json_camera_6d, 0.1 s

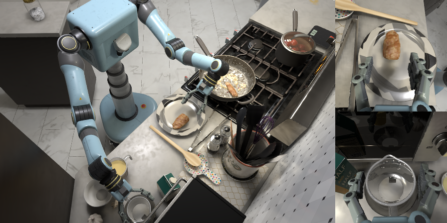R -95 379 894, 64 75 13, -65 63 -42, 103. L 113 -18 1150, -52 78 34, -76 -61 24, 74. Camera 1036, 0 -53 -85
{"right": {"position": [-0.095, 0.379, 0.894], "rotation": [0.403, -0.187, -0.896, -0.651, 0.629, -0.424], "gripper": 0.103}, "left": {"position": [0.113, -0.018, 1.150], "rotation": [-0.391, 0.132, -0.911, -0.760, -0.605, 0.238], "gripper": 0.074}}

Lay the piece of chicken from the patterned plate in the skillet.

{"right": {"position": [-0.095, 0.379, 0.894], "rotation": [0.403, -0.186, -0.896, -0.651, 0.630, -0.423], "gripper": 0.102}, "left": {"position": [0.113, -0.018, 1.150], "rotation": [-0.390, 0.132, -0.911, -0.760, -0.605, 0.238], "gripper": 0.074}}
